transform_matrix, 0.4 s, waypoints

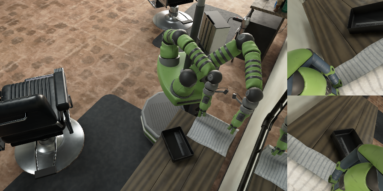R 37 497 948, -16 -17 -97, 67 70 -23, 0, tips 14 34 146, 23 46 144, 6 47 144. L -89 627 948, -17 -17 -97, -70 -67 24, 0, tips 14 -34 146, 24 -46 144, 6 -48 143. Camera 566 1235 2048, -14 -64 -75, -98 19 2
right matrix: -0.722 0.673 -0.159 0.037 0.692 0.703 -0.167 0.497 -0.001 -0.231 -0.973 0.948; gripper: 0.000; thumb: 0.014 0.034 0.146; index: 0.023 0.046 0.144; middle: 0.006 0.047 0.144
left matrix: 0.695 -0.698 -0.173 -0.089 -0.719 -0.675 -0.167 0.627 0.000 0.240 -0.971 0.948; gripper: 0.000; thumb: 0.014 -0.034 0.146; index: 0.024 -0.046 0.144; middle: 0.006 -0.048 0.143

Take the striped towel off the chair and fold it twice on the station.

right matrix: -0.832 0.541 -0.120 0.083 0.554 0.816 -0.163 0.540 0.010 -0.203 -0.979 0.894; thumb: 0.015 0.047 0.145; index: 0.021 0.037 0.140; middle: 0.006 0.044 0.142
left matrix: 0.712 -0.652 -0.260 -0.046 -0.702 -0.663 -0.261 0.669 -0.003 0.368 -0.930 0.893; thumb: 0.016 -0.046 0.145; index: 0.021 -0.038 0.140; middle: 0.005 -0.044 0.142
